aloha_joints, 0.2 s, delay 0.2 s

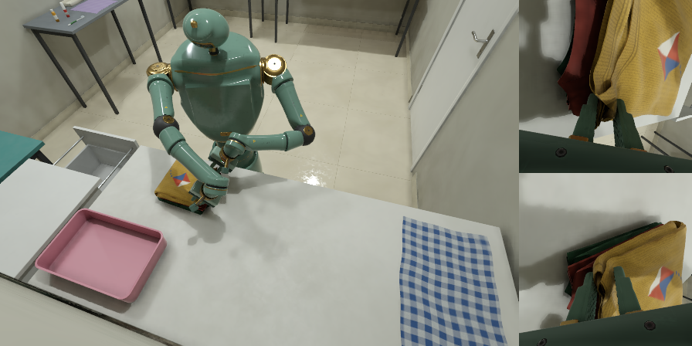R joints 99 -6 -117 42 150 -134 -62, 550 -109 66, -28 -51 -81, -29 -76 58, 23. L joints 69 24 -74 112 96 -80 84, 406 -53 68, -6 -58 -81, -30 -77 57, 20. Torso joints 261. Base. Camera 1152 133 964, -63 1 -78, 6 100 -3
[1.205, 0.424, -1.284, 1.952, 1.670, -1.393, 1.460, 0.18, 1.736, -0.112, -2.037, 0.735, 2.611, -2.340, -1.079, 0.21, 0.261, 0.000, 0.000, 0.000]

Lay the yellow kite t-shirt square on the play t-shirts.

[1.217, 0.427, -1.284, 1.960, 1.678, -1.401, 1.471, 0.27, 1.748, -0.099, -2.025, 0.754, 2.612, -2.333, -1.079, 0.27, 0.262, 0.000, 0.000, 0.000]
